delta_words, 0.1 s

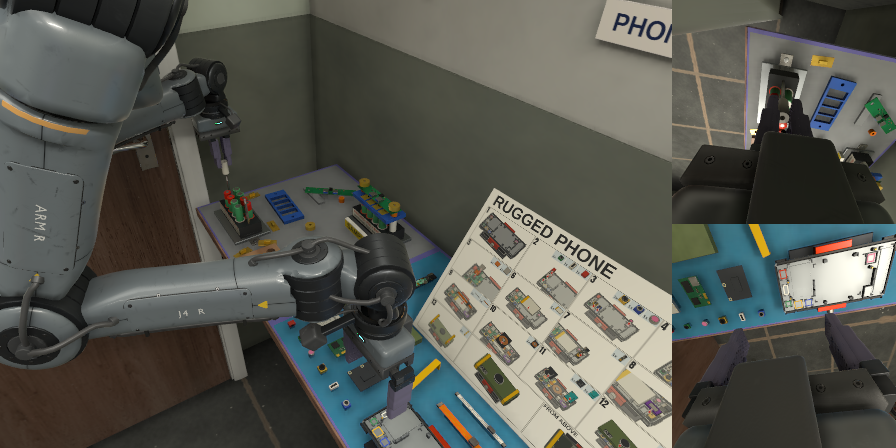R 46 571 389, 0 100 0, 51 0 -86, 94. L -285 548 990, 0 100 0, 86 0 51, 15. Base. Camera 1497, -1 60 80, 100 2 0

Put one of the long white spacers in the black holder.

R right 0 L left 1 down 7 near 1 tipaway 0 close 3 B500500500
